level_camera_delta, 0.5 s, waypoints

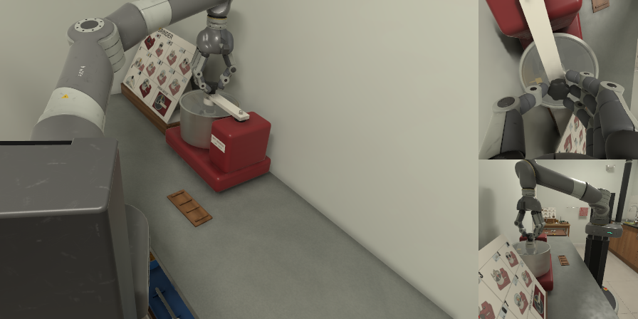R -39 420 1026, 0 100 0, -95 0 -32, 39, tips 0 -31 176, 30 22 176, 0 31 178, -30 22 176. Base. Camera 691, 7 57 82, 99 -12 0

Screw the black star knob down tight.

R500500499500418500510t500495500i500511501m500504500r500511501 B500500500
